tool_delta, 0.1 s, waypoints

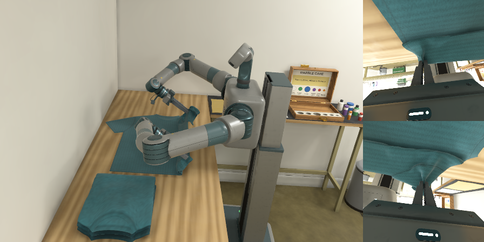R 84 861 1930, 81 59 -1, 1 0 100, 5. L 77 897 1459, 81 59 0, 1 0 100, 4. Base. Camera 977, 3 44 90, 100 -6 0

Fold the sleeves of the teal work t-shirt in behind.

R485500521500494500502 L491499513500494500502 B500500500
